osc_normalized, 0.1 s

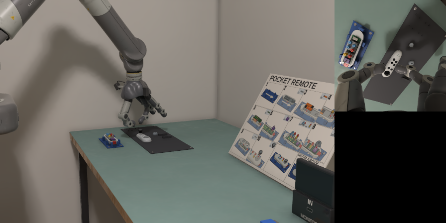R 607 192 59, 7 9 -99, 90 42 10, 23, tips 0 -24 158, 30 125 157, 0 22 160, -30 125 157. Camera 79 -1279 404, 40 90 -19, 91 -41 -1

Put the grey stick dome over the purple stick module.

[0.116, 0.036, -0.016, -0.017, -0.008, 0.119, 0.71, 0.000, 0.000, 0.000, 0.000, 0.000, 0.000, 0.000, 0.000, 0.000, 0.000, 0.000, 0.000]
